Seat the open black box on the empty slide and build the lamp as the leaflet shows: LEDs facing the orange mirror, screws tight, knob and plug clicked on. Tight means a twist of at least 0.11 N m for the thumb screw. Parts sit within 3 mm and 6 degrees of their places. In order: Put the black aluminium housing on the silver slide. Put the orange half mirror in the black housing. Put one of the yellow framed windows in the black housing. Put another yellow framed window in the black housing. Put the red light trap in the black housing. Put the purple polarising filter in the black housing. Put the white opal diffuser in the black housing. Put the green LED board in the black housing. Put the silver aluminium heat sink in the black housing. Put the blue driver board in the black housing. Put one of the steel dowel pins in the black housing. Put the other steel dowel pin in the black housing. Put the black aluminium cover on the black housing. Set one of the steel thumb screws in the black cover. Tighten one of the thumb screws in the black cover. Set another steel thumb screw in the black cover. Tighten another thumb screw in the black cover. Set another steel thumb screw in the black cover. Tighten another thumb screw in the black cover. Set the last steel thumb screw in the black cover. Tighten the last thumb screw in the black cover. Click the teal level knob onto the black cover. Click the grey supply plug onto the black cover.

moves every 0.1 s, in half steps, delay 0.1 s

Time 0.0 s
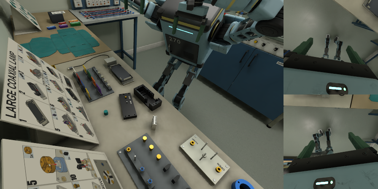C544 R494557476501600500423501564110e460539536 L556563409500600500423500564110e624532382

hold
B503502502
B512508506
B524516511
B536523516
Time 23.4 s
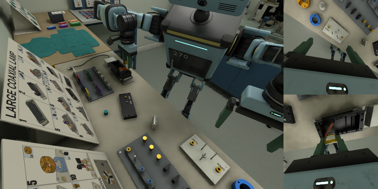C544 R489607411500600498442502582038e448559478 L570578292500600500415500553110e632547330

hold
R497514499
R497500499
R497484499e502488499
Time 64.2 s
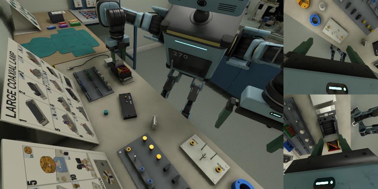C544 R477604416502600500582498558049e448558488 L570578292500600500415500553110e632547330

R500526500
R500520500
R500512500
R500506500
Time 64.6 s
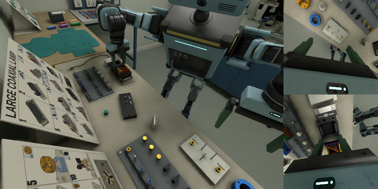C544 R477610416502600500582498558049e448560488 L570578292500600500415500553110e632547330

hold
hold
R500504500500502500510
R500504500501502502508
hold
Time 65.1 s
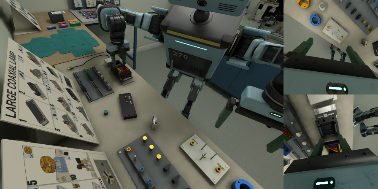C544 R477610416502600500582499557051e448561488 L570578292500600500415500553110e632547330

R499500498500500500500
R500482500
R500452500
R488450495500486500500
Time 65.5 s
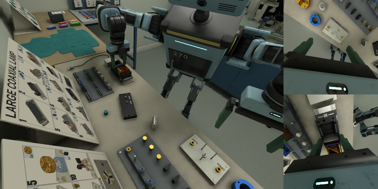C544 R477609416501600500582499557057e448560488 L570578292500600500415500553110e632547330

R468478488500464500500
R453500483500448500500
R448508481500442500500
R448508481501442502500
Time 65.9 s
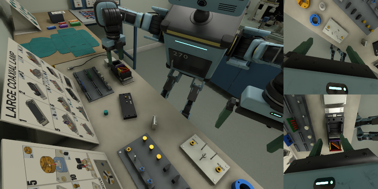C544 R471603414501600500567499574057e448559487 L570578292500600500415500553110e632547330

R448508481501442502500
R450508480500442500500e499500494
R448508481500442500500
R448506481498442501500
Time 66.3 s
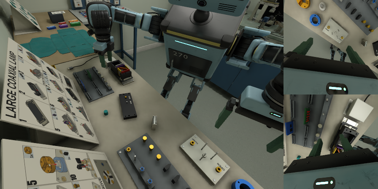C544 R461605410501600501535499594057e448561485 L570578292500600500415500553110e632547330

R450508480498442501500
R450508480500442500500
R450508480501442502500
R448508481499442503500
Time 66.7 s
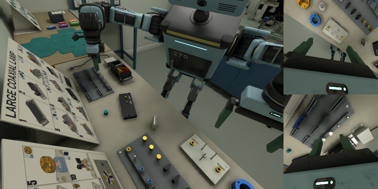C544 R449607405501600500487500599057e447562482 L570578292500600500415500553110e632547330

R449508483498442501500e500496484
R457506485500452500500
R473502490500470500500
R487502494500486500500
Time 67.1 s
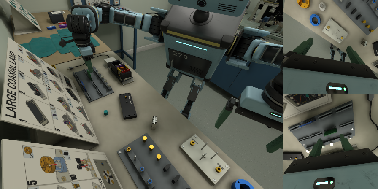C544 R438608401500600500449500586057e447562478 L570578292500600500415500553110e632547330

hold
hold
hold
hold
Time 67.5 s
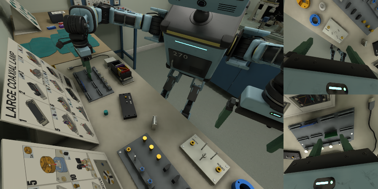C544 R437609401500600500443500582057e447562477 L570578292500600500415500553110e632547330

hold
R503514501500498500500
R504528502
R502530503500498500500
R501524502
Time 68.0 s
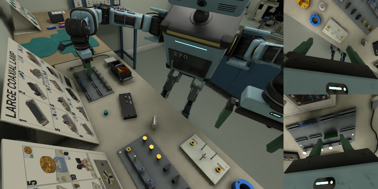C544 R437612401500600500443500582057e447563477 L570578292500600500415500553110e632547330

R502518499
R500512500500500500460
R500506500498500501460
R500502500498500501460
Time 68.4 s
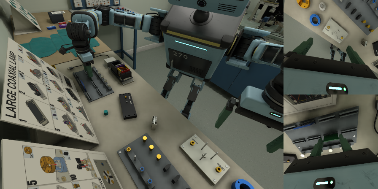C544 R437616401500600500442500582049e447564478 L570578292500600500415500553110e632547330

R500502500500500500490
R500496500500500500490
R500474500500500500490
R500444500500502500500
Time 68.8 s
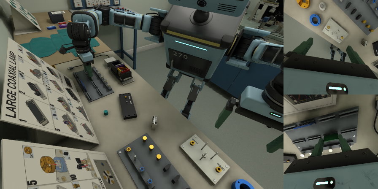C544 R437615401500600500442500582049e447564478 L570578292500600500415500553110e632547330

R505420501500506500500
R513414506502514499500
R529440514502532499500e505474509
R543474519501548497500
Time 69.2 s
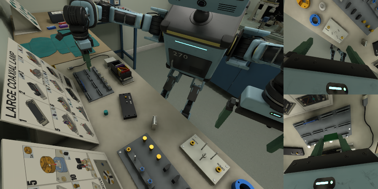C544 R438600402500600500447500585049e447560478 L570578292500600500415500553110e632547330

R548492523501558497500
R548494523501560497500
R551494524501560497500
R552494523499560498500
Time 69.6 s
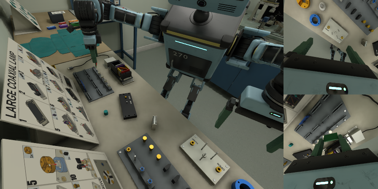C544 R449596407501600500489500599049e448558482 L570578292500600500415500553110e632547330

R550494522499560498500e503494526
R550492522498560497500
R550494522500560496500
R550494522500560496500
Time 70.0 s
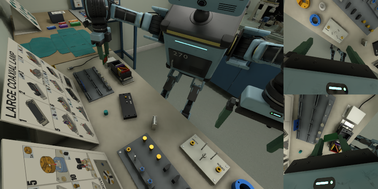C544 R460595412503600498534501594049e449558487 L570578292500600500415500553110e632547330

R550494522499560498500
R550496522499558498500
R546504520498554497500
R538514518498546497500
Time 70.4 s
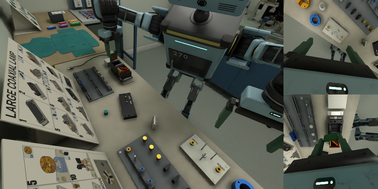C544 R471594417503600496570500571049e449558491 L570578292500600500415500553110e632547330

R522522510499528498500
R508524502500510500500e501500506
R500516500
R500504500
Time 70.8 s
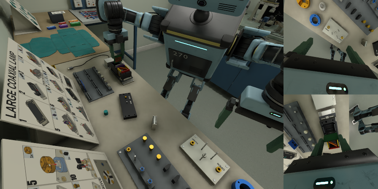C544 R475598419503600495581500558049e449559493 L570578292500600500415500553110e632547330

hold
hold
hold
R499512498499500498500
R499520498501502497500
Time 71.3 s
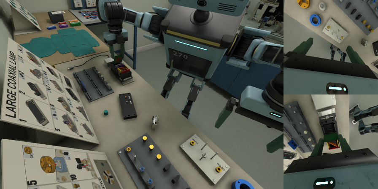C544 R475599419503600495581500558049e449559493 L570578292500600500415500553110e632547330

R497516499
hold
hold
hold
R503502501499498498500
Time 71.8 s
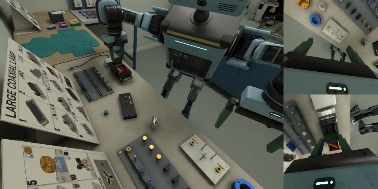C544 R475601418505600496582499557049e449560494 L570578292500600500415500553110e632547330

hold
hold
hold
R500508500
R500514500501500502500
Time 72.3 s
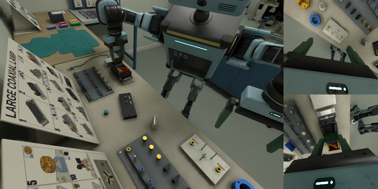C544 R475602419505600495581498558049e449560494 L570578292500600500415500553110e632547330

R500522500
R502528499
R502528499
R501526502
